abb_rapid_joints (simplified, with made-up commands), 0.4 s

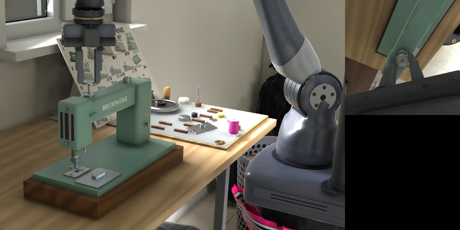R joints -37 38 56 0 87 82, 485 322 266, 0 0 -100, -71 -70 0, 26. Torso joints 513. Base. Camera -222 1313 558, 43 -85 -29, -89 -46 4
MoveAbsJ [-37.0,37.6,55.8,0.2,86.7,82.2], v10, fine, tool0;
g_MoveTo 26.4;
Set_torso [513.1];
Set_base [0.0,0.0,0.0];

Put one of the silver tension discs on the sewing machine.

MoveAbsJ [-37.0,37.8,57.1,0.2,85.1,82.2], v30, fine, tool0;
g_MoveTo 0.0;
Set_base [0.1,0.0,0.0];
